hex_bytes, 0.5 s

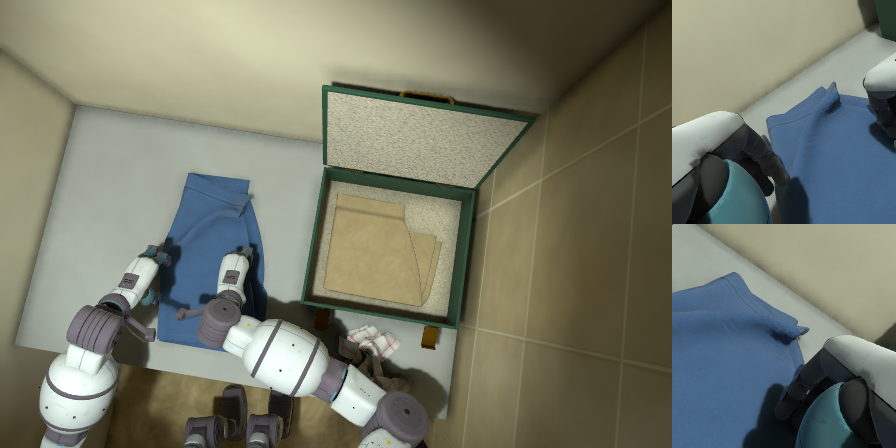R -263 1295 65, 0 100 1, 16 -1 99, 40, tips 21 28 153, 30 88 155, 6 88 155. L -448 1209 48, 0 100 0, -16 0 -99, 65, tips 21 -15 153, 30 -100 155, 6 -101 155. Base. Camera 1330, 0 99 15, 100 0 0

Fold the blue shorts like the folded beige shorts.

800802818800800800B688038328008007CA7FF8007CE7FF800800800800800800741800800800800800800800800800800800800
